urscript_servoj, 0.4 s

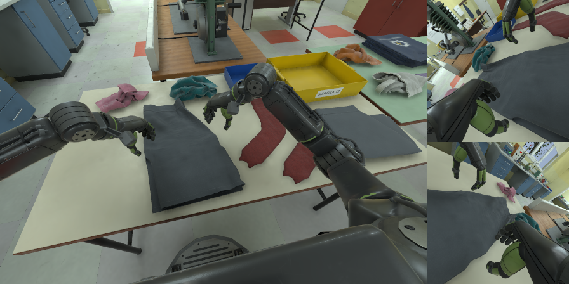R joints 47 33 -36 107 59 -84 2, 498 -116 93, 0 1 -100, 69 72 1, 52, tips 15 13 125, 21 80 125, 4 81 125, -12 81 122, -28 83 109. L joints 72 53 -75 119 61 -64 34, 463 137 82, 0 0 -100, -83 56 0, 52, tips 15 -13 124, 21 -81 125, 4 -80 125, -12 -81 121, -28 -82 110. Torso joints 335. Base. Head -12 52. Camera 96 -15 517, 60 -13 -79, -21 -98 0
servoj([0.8283, 0.5759, -0.6285, 1.8687, 1.0215, -1.4692, 0.0308]) # right
rq_move(117) # right
set_thumb([0.015, 0.013, 0.125]) # right
set_index([0.021, 0.080, 0.125]) # right
set_middle([0.004, 0.081, 0.125]) # right
set_ring([-0.012, 0.081, 0.122]) # right
set_little([-0.028, 0.083, 0.109]) # right
servoj([1.2573, 0.9235, -1.3159, 2.0772, 1.0569, -1.1145, 0.5957]) # left
rq_move(116) # left
set_thumb([0.015, -0.013, 0.124]) # left
set_index([0.021, -0.081, 0.125]) # left
set_middle([0.004, -0.080, 0.125]) # left
set_ring([-0.012, -0.081, 0.121]) # left
set_little([-0.028, -0.082, 0.110]) # left
set_torso([0.335])
set_base([0.000, 0.000, 0.0000])
set_head([-0.2080, 0.9086])

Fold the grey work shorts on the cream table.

servoj([0.8126, 0.5523, -0.6518, 1.9988, 0.8078, -1.5699, 0.3836]) # right
set_middle([0.004, 0.080, 0.126]) # right
set_little([-0.027, 0.083, 0.110]) # right
servoj([1.2654, 0.8920, -1.3140, 2.1306, 0.9364, -1.2480, 0.8617]) # left
set_index([0.021, -0.080, 0.125]) # left
set_middle([0.004, -0.081, 0.125]) # left
set_ring([-0.012, -0.080, 0.122]) # left
set_little([-0.028, -0.083, 0.110]) # left
set_base([0.000, 0.000, -0.0002])
